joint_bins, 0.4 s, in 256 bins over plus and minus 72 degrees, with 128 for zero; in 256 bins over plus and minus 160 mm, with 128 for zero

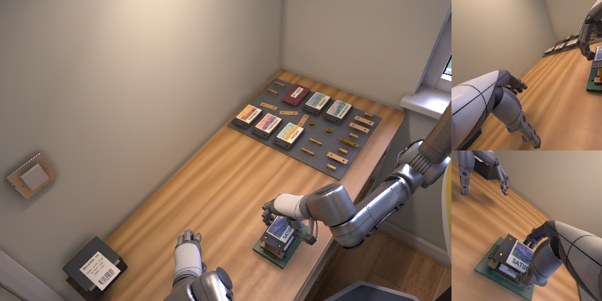R joints 1 11 -56 112 -30 -93 72, 423 -64 74, 2 -1 -100, 95 -32 2, 66, tips 12 9 134, 26 92 135, 7 92 136, -10 45 63. L joints 29 37 -51 93 71 -31 -21, 610 87 67, 5 -33 -94, -53 79 -31, 104, tips 9 10 133, 25 -112 135, 6 -113 135, -11 -113 131. Torso joints 905. Base. Camera 342 416 956, 28 -60 -75, -94 -33 -9

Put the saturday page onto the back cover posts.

127 128 128 128 128 129 128 127 128 128 128 128 128 128 128 128 128 128 128 128 128 128 128 128 128 128 128 255 128 128 128 128 128 128 128 128 128 128 128 128 128 128 128 128
